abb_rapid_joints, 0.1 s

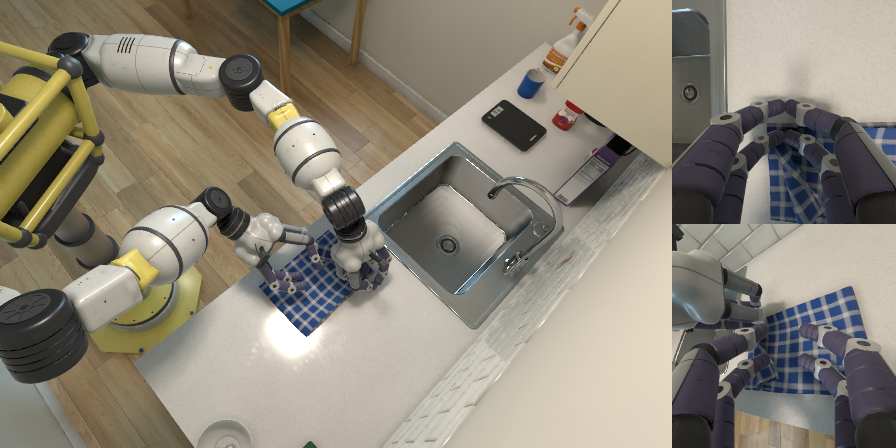R joints 113 7 -119 102 -127 69 60, 837 30 989, 79 -1 -62, -40 -77 -50, 50, tips 30 -38 235, 29 38 235, -29 38 234, -29 -38 235. L joints 97 9 -99 51 89 -70 103, 1021 83 948, 36 -7 -93, -50 -86 -13, 0, tips 30 12 234, 29 -10 235, -29 -10 234, -29 12 234. Torso joints 605. Camera 961 -420 2160, -6 47 -88, 96 28 8
T_ROB_R: MoveAbsJ [113.2,6.8,-118.6,102.1,-127.2,69.3,60.0], vmax, fine, tool0;
T_ROB_R: g_MoveTo 50.2;
T_ROB_R: Set_thumb [29.7,-38.0,234.6];
T_ROB_R: Set_index [29.5,37.8,234.7];
T_ROB_R: Set_middle [-29.5,38.0,234.2];
T_ROB_R: Set_ring [-29.5,-38.1,234.7];
T_ROB_L: MoveAbsJ [96.5,8.5,-99.2,51.2,88.7,-69.6,102.8], vmax, fine, tool0;
T_ROB_L: g_MoveTo 0.0;
T_ROB_L: Set_thumb [29.8,11.7,234.4];
T_ROB_L: Set_index [29.5,-9.7,234.6];
T_ROB_L: Set_middle [-29.5,-9.9,233.7];
T_ROB_L: Set_ring [-29.5,11.6,233.8];
Set_torso [604.8];

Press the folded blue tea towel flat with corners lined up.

T_ROB_R: MoveAbsJ [112.0,2.7,-119.0,97.9,-128.2,71.4,60.4], vmax, fine, tool0;
T_ROB_R: g_MoveTo 50.5;
T_ROB_R: Set_thumb [29.7,-37.9,234.6];
T_ROB_R: Set_index [29.5,38.1,235.3];
T_ROB_R: Set_middle [-29.5,38.5,234.3];
T_ROB_R: Set_ring [-29.5,-37.9,234.7];
T_ROB_L: MoveAbsJ [96.6,8.7,-99.2,51.6,88.6,-69.4,103.0], vmax, fine, tool0;
T_ROB_L: Set_thumb [29.8,7.1,232.6];
T_ROB_L: Set_index [29.5,-2.5,231.9];
T_ROB_L: Set_middle [-29.5,-4.1,231.5];
T_ROB_L: Set_ring [-29.5,6.1,231.7];
